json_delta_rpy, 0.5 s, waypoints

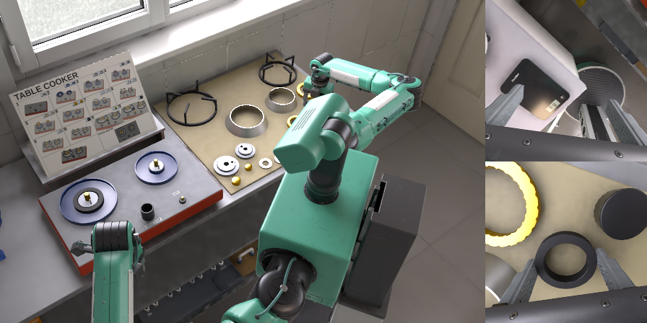R 225 -797 25, 0 0 -100, -100 9 0, 76. L 406 309 322, 0 0 -100, 0 -100 0, 110. Base. Camera -18 764 1428, 22 -63 -75, -93 -36 3

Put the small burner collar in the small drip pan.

{"right": {"position": {"x": 14.3, "y": 21.8, "z": 60.6}, "rotation": {"roll": -0.1, "pitch": 0.0, "yaw": -0.2}, "grip": 0.60}, "left": {"position": {"x": 0.0, "y": 0.6, "z": -0.1}, "rotation": {"roll": -0.1, "pitch": -0.1, "yaw": 0.0}}, "base": {"forward": 0.0, "left": 0.1, "turn_left": 0.0}}
